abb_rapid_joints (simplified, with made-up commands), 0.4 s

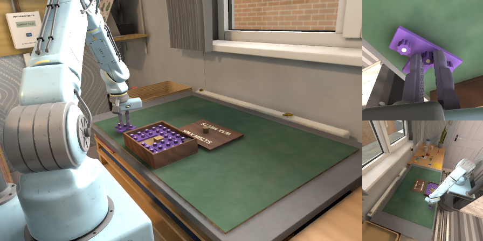R joints -62 49 -8 96 -1 42 -35, 361 460 44, 0 0 -100, 95 -30 0, 12. Torso joints 510. Base. Camera 13 -511 431, 49 79 -37, 83 -55 -8
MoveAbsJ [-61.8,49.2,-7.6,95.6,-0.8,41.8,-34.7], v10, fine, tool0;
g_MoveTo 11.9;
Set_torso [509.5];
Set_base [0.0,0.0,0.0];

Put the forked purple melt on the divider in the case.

MoveAbsJ [-56.0,42.2,-3.2,104.5,-6.1,38.9,-47.9], v150, fine, tool0;
g_MoveTo 9.2;
Set_base [0.0,0.2,0.0];
